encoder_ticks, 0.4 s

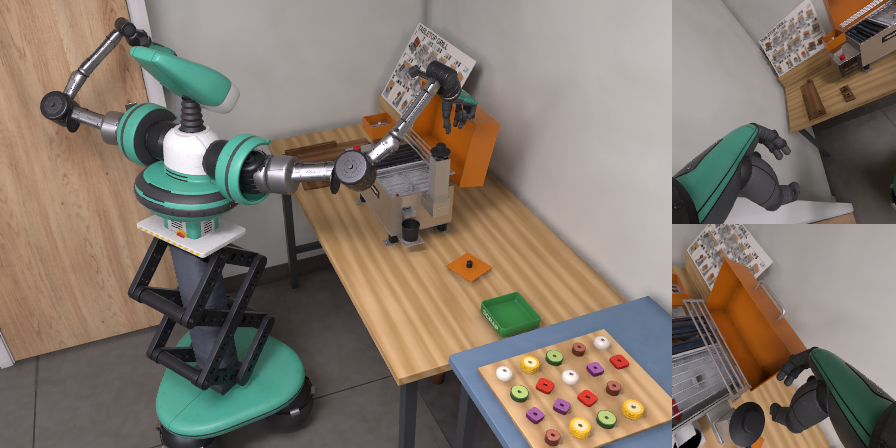R joints 114 75 -59 61 76 -96 -9, 471 -613 419, 0 2 -100, 99 -15 -1, 32, tips 15 23 124, 24 71 125, 7 70 125, -10 40 66, -21 39 59. L joints 82 112 -29 121 122 -87 1, 310 372 418, 0 0 -100, -94 34 0, 41, tips 15 -19 124, 24 -74 126, 7 -75 125, -10 -40 66, -22 -39 60. Torso joints 227. Base. Camera -1053 -1298 1265, 66 48 -58, 57 -82 -4
3350,2906,1372,2742,2917,957,1945,32,15,23,124,24,71,125,7,70,125,-10,40,66,-21,39,59,2986,3327,1713,3420,3437,1057,2065,41,15,-19,124,24,-74,126,7,-75,125,-10,-40,66,-22,-39,60,227,0,0,2048

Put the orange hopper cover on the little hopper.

3464,2872,1376,2528,2797,937,1788,32,15,23,124,24,71,125,7,70,125,-10,40,66,-22,39,59,2986,3328,1712,3420,3437,1057,2065,41,15,-19,124,24,-75,126,7,-75,125,-10,-40,65,-21,-39,59,227,0,0,2048
